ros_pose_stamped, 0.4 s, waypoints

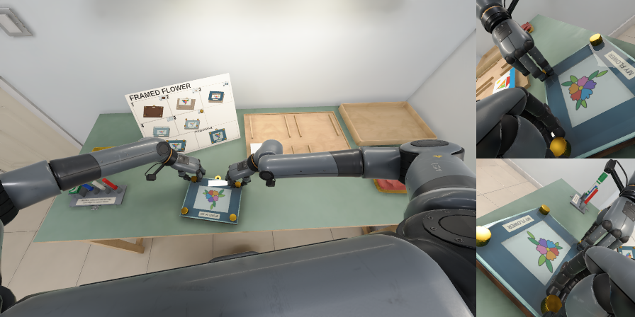R 426 -60 800, 0 0 -100, 15 99 0, 16, tips 16 30 123, 25 63 125, 6 62 124, -14 43 56. L 480 117 800, -1 1 -100, 10 99 1, 20, tips 17 -27 123, 25 -64 125, 6 -62 125, -13 -40 66. Base. Head -9 57. Camera 119 -11 1470, 54 -8 -84, -16 -99 0
right_pose: {position: {x: 0.4262, y: -0.0598, z: 0.8001}, orientation: {x: -0.073, y: -0.997, z: -0.002, w: 0.000}}
right_gripper: {position: 0.0160}
right_thumb: {thumb_x: 0.0162, thumb_y: 0.0300, thumb_z: 0.1229}
right_index: {index_x: 0.0250, index_y: 0.0633, index_z: 0.1245}
right_middle: {middle_x: 0.0056, middle_y: 0.0616, middle_z: 0.1242}
right_ring: {ring_x: -0.0136, ring_y: 0.0429, ring_z: 0.0562}
left_pose: {position: {x: 0.4798, y: 0.1172, z: 0.8003}, orientation: {x: -0.050, y: -0.999, z: -0.003, w: 0.004}}
left_gripper: {position: 0.0195}
left_thumb: {thumb_x: 0.0167, thumb_y: -0.0268, thumb_z: 0.1233}
left_index: {index_x: 0.0250, index_y: -0.0639, index_z: 0.1252}
left_middle: {middle_x: 0.0056, middle_y: -0.0618, middle_z: 0.1250}
left_ring: {ring_x: -0.0131, ring_y: -0.0405, ring_z: 0.0665}
base: {forward: 0.0000, left: 0.0000, turn_left: 0.000}
head: {pan: -0.156, tilt: 0.996}

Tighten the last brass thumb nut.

right_pose: {position: {x: 0.4263, y: -0.0605, z: 0.7997}, orientation: {x: -0.075, y: -0.997, z: 0.000, w: -0.004}}
right_gripper: {position: 0.0011}
right_thumb: {thumb_x: 0.0186, thumb_y: 0.0464, thumb_z: 0.1180}
right_index: {index_x: 0.0240, index_y: 0.0537, index_z: 0.1216}
right_middle: {middle_x: 0.0056, middle_y: 0.0546, middle_z: 0.1219}
right_ring: {ring_x: -0.0134, ring_y: 0.0423, ring_z: 0.0567}
left_pose: {position: {x: 0.4798, y: 0.1172, z: 0.7983}, orientation: {x: -0.128, y: -0.992, z: -0.002, w: 0.003}}
left_gripper: {position: 0.0005}
left_thumb: {thumb_x: 0.0198, thumb_y: -0.0564, thumb_z: 0.1128}
left_index: {index_x: 0.0235, index_y: -0.0462, index_z: 0.1189}
left_middle: {middle_x: 0.0056, middle_y: -0.0485, middle_z: 0.1179}
left_ring: {ring_x: -0.0131, ring_y: -0.0405, ring_z: 0.0635}
base: {forward: 0.0000, left: 0.0000, turn_left: 0.001}
